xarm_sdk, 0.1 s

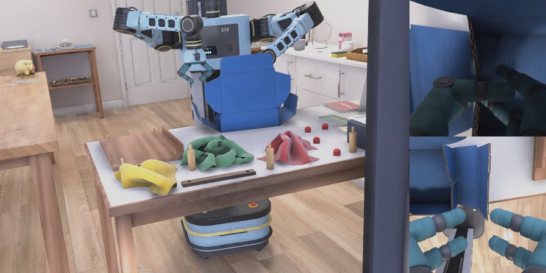R 473 -159 172, 0 0 -100, 0 -100 0, 24, tips 19 -20 109, 19 20 109, -19 20 109, -19 -20 109. L 505 117 28, 26 0 -96, 0 -100 0, 0, tips 18 30 131, 19 23 90, -19 -7 128, -19 7 128. Base. Camera 2247 -413 491, -95 14 -28, 17 98 -7
right.set_servo_cartesian([472.8, -158.9, 171.7, -179.8, -0.1, -0.2])
right.set_gripper_position(182)
right.move_thumb(18.5, -19.8, 109.1)
right.move_index(18.6, 20.3, 108.6)
right.move_middle(-18.6, 20.3, 109.1)
right.move_ring(-18.6, -19.8, 108.7)
left.set_servo_cartesian([505.3, 117.3, 27.8, -180.0, -15.3, -0.3])
left.set_gripper_position(0)
left.move_thumb(18.5, 29.9, 131.2)
left.move_index(18.6, 22.6, 90.0)
left.move_middle(-18.6, -7.2, 128.4)
left.move_ring(-18.6, 7.2, 128.2)
base.move(0.0, 0.0, 0.0)

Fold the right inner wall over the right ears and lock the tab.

right.set_servo_cartesian([473.6, -159.3, 171.6, -179.9, 0.1, -0.3])
right.set_gripper_position(181)
right.move_thumb(18.5, -20.0, 109.1)
right.move_index(18.6, 20.6, 108.8)
right.move_middle(-18.6, 20.5, 109.0)
right.move_ring(-18.6, -20.1, 108.8)
left.set_servo_cartesian([505.8, 118.1, 23.2, -180.0, -14.8, -0.2])
left.move_thumb(18.4, 29.6, 131.1)
left.move_index(18.6, 20.2, 95.8)
left.move_middle(-18.6, 2.8, 124.0)
left.move_ring(-18.6, -1.9, 124.1)
